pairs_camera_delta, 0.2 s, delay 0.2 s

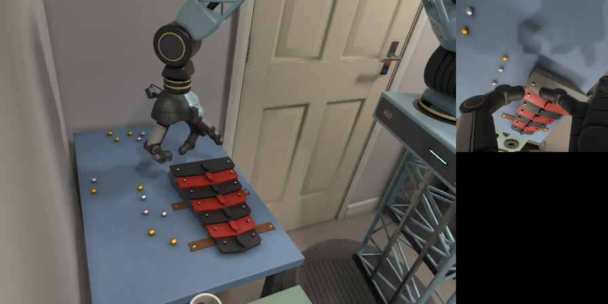R -131 9 811, -11 84 53, 67 -33 66, 24, tips 0 -25 157, 30 124 157, 0 23 160, -30 125 157. Camera 555, 11 -83 -54

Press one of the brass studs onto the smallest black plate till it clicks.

position x=-78 y=+44 z=-3 rotation rx=+3.0 ry=-18.5 rz=-11.0 grip=+1 thumb thumb_x=+0 thumb_y=+0 thumb_z=+0 index index_x=+0 index_y=-1 index_z=+1 middle middle_x=+0 middle_y=+0 middle_z=+0 ring ring_x=+0 ring_y=+0 ring_z=+0
